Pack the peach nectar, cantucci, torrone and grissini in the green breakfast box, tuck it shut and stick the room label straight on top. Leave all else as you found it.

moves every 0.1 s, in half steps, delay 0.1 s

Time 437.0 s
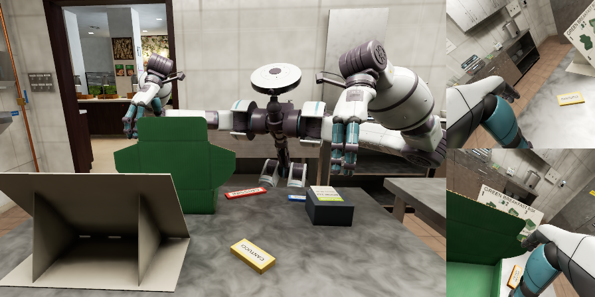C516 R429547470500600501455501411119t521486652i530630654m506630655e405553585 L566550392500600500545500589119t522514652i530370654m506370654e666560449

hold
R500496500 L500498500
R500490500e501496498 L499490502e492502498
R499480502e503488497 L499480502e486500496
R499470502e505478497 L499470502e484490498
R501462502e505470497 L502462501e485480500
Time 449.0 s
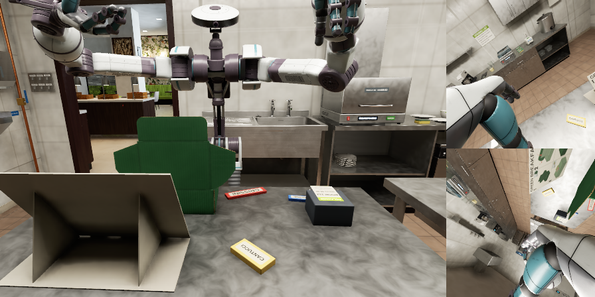C516 R423452416568442456556581479119t521486652i530630654m506630654e333482552 L559480409500600500507500600119t522514652i530370654m506370654e611499506

R499514465540522453500e499486502
R512524470538524460500e502480499
R521530477536526468500e505472497
R527536484538524475500e507466496
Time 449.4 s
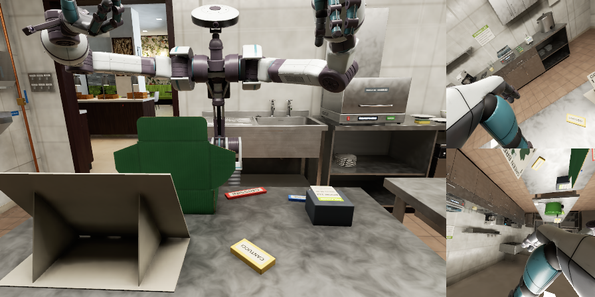C516 R421453408537439430578561488119t521486652i530630654m506630654e333479553 L559480409500600500507500600119t522514652i530370654m506370654e611499506

R528538489541524480500e510458492
R525534492542524482500
R516532496543524485500e512444495
R502526499546526481500e510440503
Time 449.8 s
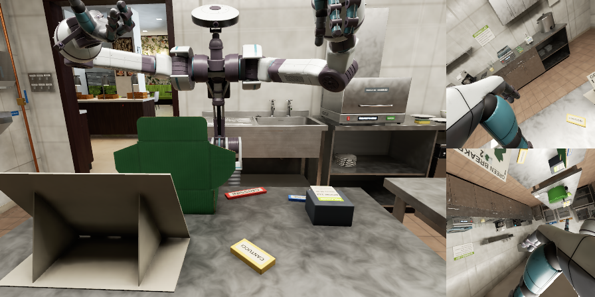C516 R425461404515456412585551489119t521486652i530630654m506630654e334473551 L559480410500600500507500600119t522514652i530370654m506370654e611499506

R487528503549526480500e511438505
R471528507552528477500e508446508
R458542509555528473500e506458510
R449552513556530470500e501470513
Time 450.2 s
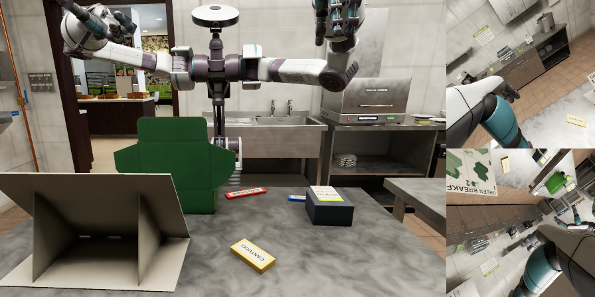C516 R421468404493485401590542488119t521486652i530630654m506630654e336462552 L559479409500600500507500600119t522514652i530370654m506370654e611499506

R443556518554532467500e498476516
R443564526555532465500e496484515
R446566533555530465500e494492515
R452560539555528465500e494492515
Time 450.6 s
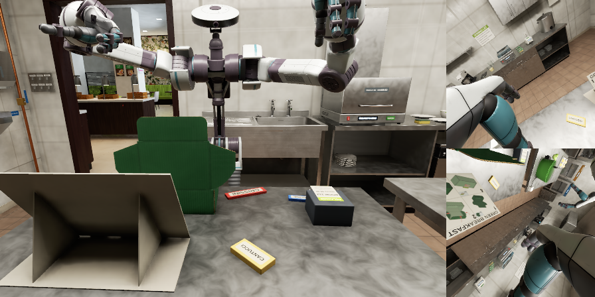C516 R410482408474526407594527481119t521486652i530630654m506630654e335458555 L559480409500600500507500600119t522514652i530370654m506370654e611499506

R459560545553526467500e494496513
R468554549550526468500e492502512
R475548553548524469500e492502514
R481546555547522471500e495500509
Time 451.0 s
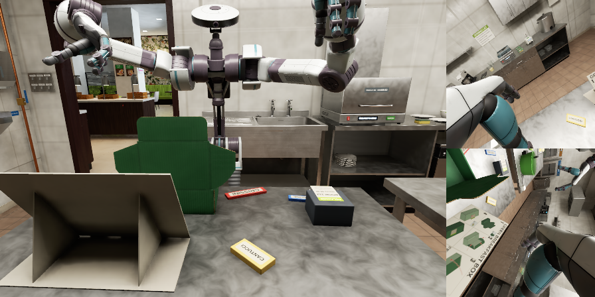C516 R401495418469562428595513470119t521486652i530630654m506630654e334457558 L559479409500600500507500600119t522514652i530370654m506370654e611499506

R485532554545518473500e495498511
R492526554542516474500e495500509
R496524553540514476500e495500509
R499516549537512479500e495500511
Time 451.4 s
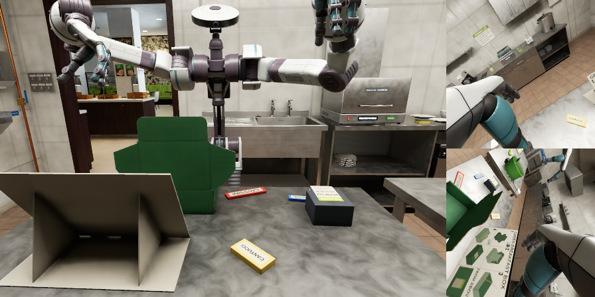C516 R399504431476586455592505460119t521486652i530630654m506630654e332458561 L559480409500600500507500600119t522514652i530370654m506370654e611499506

R502510548534512480500e498496508
R503510544530510481500e496502507
R504504540527508483500e496502507
R503502536525506484500e497502505
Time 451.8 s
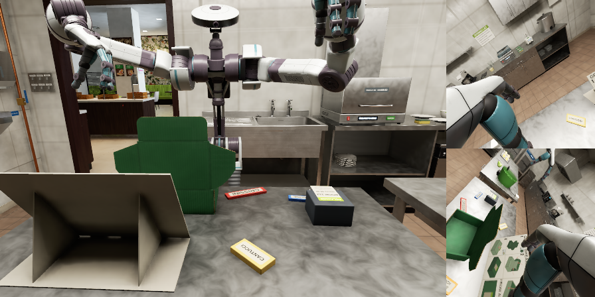C516 R400507442486596477588502453119t521486652i530630654m506630654e331458563 L559480409500600500507500600119t522514652i530370654m506370654e611499506

R504496532522506487500
R505498528520504489500
R504496522515504490500
R504498518512502493500
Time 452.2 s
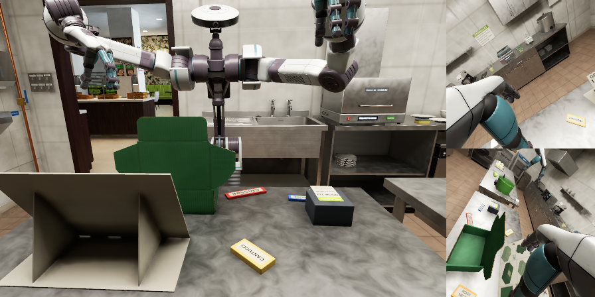C516 R401507450495600493587500450119t521486652i530630654m506630654e331458564 L559480409500600500507500600119t522514652i530370654m506370654e611499506

R501498513510502494500
R502498509
hold
hold
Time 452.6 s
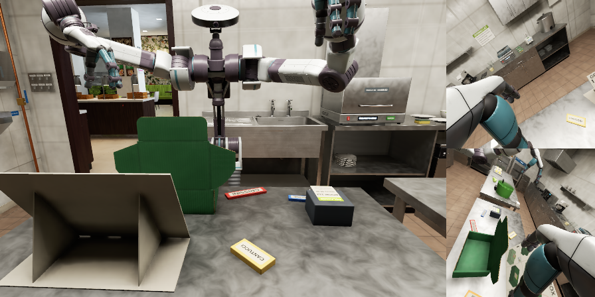C516 R401506453500600499586500449119t521486652i530630654m506630654e330459565 L559480409500600500507500600119t522514652i530370654m506370654e611499506

hold
R503528513502496501500t500503501i500497501m500496500e497504505
R506558524501490502500t500506501i500493501m500493500e494510509
R507588537501490504500t500510501i500490501m500490500
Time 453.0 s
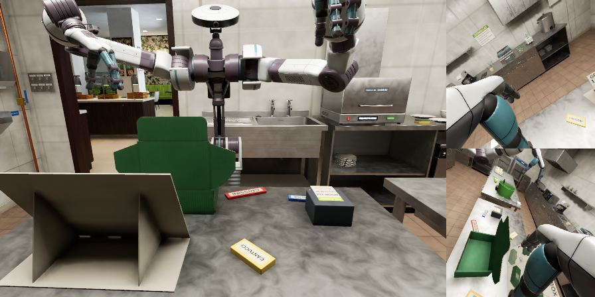C516 R402509455499600500587501450119t521488652i530628654m506628654e330459565 L559480409500600500507500600119t522514652i530370654m506370654e611499506

R507600543499492504500t500511500i500490500m500490500
R506608547498496501500t500510500i500491500m500489500
R502608546498500501500t500510500i500490500m500489500e478540535
R500608546498502501500t500510500i500490500m500489500e480534536
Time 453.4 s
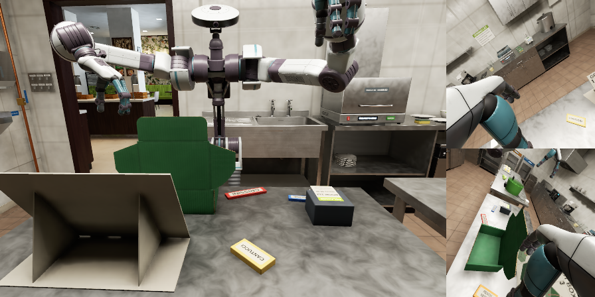C516 R403529463497600499589502455093t522501653i530614655m506615654e327466569 L559480409500600500507500600119t522514652i530370654m506370654e611499506

R503610544496504501500t500506500i500496500m500495500e482534535
R501612544496504501500t500505500i500496500m500495500e486538529
R500610539496506501500t500501500i500499500m500499500e486544529
R497612532498506499500t500505500i500497500m500498500e488548520
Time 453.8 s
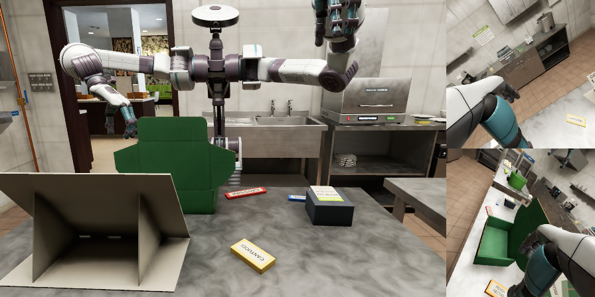C516 R404551472496600497588502452077t522509653i530607655m506606654e323473576 L559479409500600500507500600119t522514652i530370654m506370654e611499506

R498616524498506499500t500502500i500499500m500498500
R495614505499504498500t500502500m500499500
R495610486501504496500i500499500m500499500
R494604469503502495500e516518448
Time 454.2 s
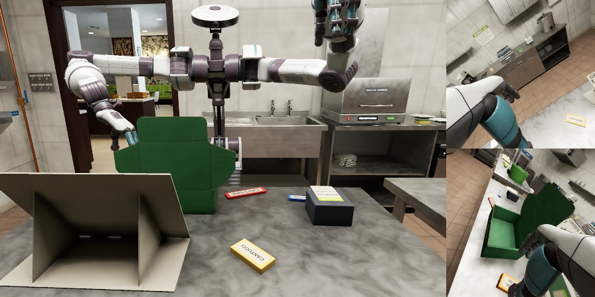C516 R403574475496600496586501449073t522512653i530605655m506605654e322482577 L559479410500600500507500600119t522514652i530370654m506370654e611499506

R494588455505500495500
R494562447
R495544449503500497500
R496522468
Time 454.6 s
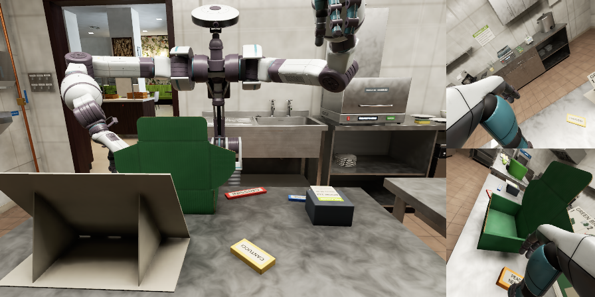C516 R402590467499600500586501448072t522512653i530604655m506604654e326486566 L559480409500600500507500600119t522514652i530370654m506370654e611499506

R497508487501500498500
hold
hold
hold
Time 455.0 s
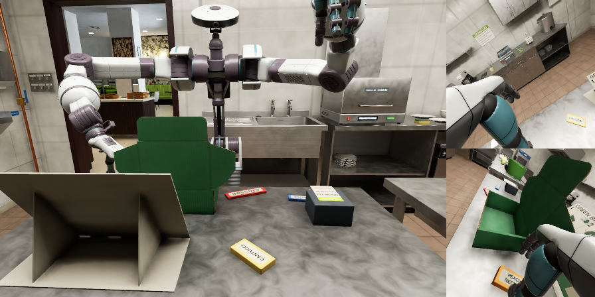C516 R401592464501600501586500448072t522512653i530604655m506604654e328488562 L559480410500600500507500600119t522514652i530370654m506370654e611499506

R498526501
R497550503
R496566507e509520484
R497558503500498500500
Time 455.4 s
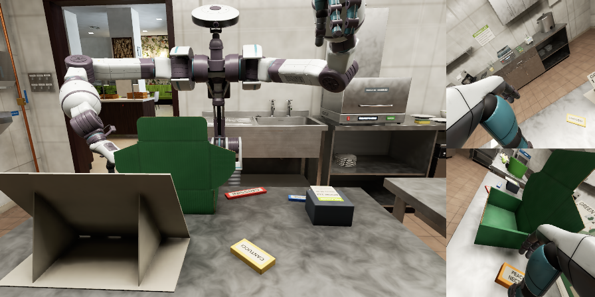C516 R401598464500600501586500449072t522512653i530604655m506604654e328490561 L559480409500600500507500600119t522514652i530370654m506370654e611499506

R498548501
R499542502t500502500i500499500m500498500
R499534502t500505500i500496500m500495500
R500528500m500495500
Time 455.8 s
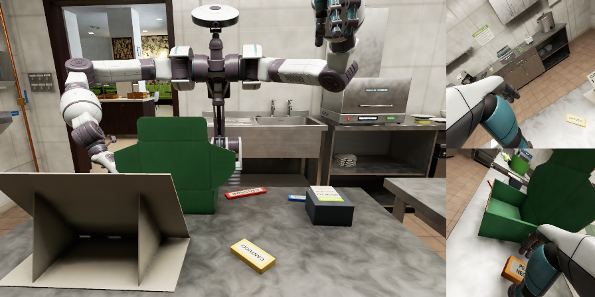C516 R401608465500600501586500449070t522513653i530604655m506603655e329494558 L559480409500600500507500600119t522514652i530370654m506370654e611499506

R500518500t500504500i500495500m500495500
Rt500504500i500495500m500495500
Ri500495500m500495500
Rt499504500i500495500m500495500
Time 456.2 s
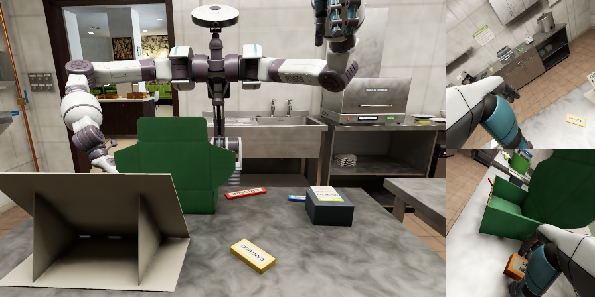C516 R401611465500600501586500449059t522518653i530598655m506597655e330496557 L559480409500600500507500600119t522514652i530370654m506370654e611499506

Rt499504500i500495500m500495500
Rt500504500i500494500m500495500
Rt500504500i500494500m500495500
Rt500504500i500494500m499500500
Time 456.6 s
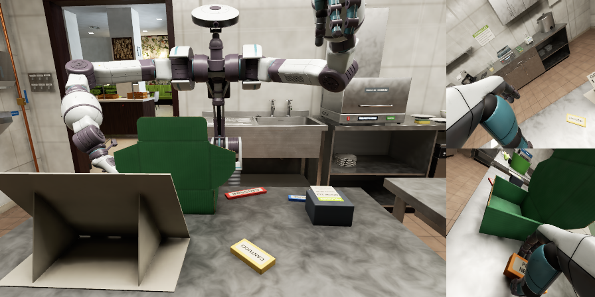C516 R401611465500600501586500449048t521523653i530591655m506591655e330496557 L559480409500600500507500600119t522514652i530370654m506370654e611499506

Rt500504500i500494500m500501500
Rt500501500i500498500m500499500
Rt500504499i500496499m500497499
R500486500t501509498i500494498m500495499 L495514497500502500500t500497501i500503501m500503500
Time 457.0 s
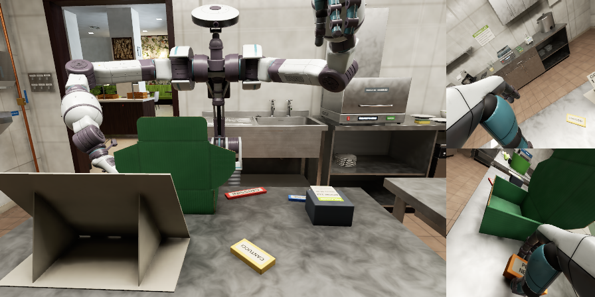C516 R401611465500600501586500449045t521524653i530588655m506590655e330496557 L559480409500600500507500600119t522514652i530370654m506370654e611499506

R500460500t501512498i500492498 L484540491500508500500t500494501i500507501m500507500
R503432503e489464518 L473570486500514500500t500491501i500510501m500510500
R509414513502500501500t501512498i500492498m500496499e487454524 L467588483500518500500t500489500i500510500m500511500
R522406527506498500500e486456527 L463598482500520500500t500489500i500509500m500511500
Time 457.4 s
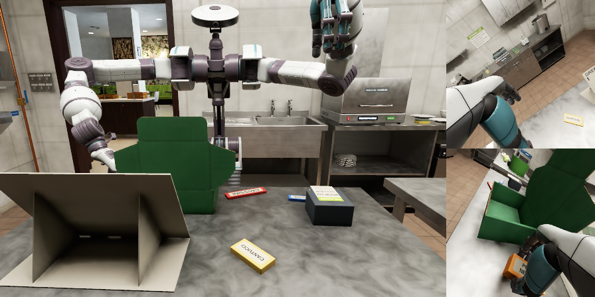C516 R401602465500600501586500449042t521525653i530587655m506588654e329493560 L555489408500600500513500599106t522506653i530380655m506378654e611503506

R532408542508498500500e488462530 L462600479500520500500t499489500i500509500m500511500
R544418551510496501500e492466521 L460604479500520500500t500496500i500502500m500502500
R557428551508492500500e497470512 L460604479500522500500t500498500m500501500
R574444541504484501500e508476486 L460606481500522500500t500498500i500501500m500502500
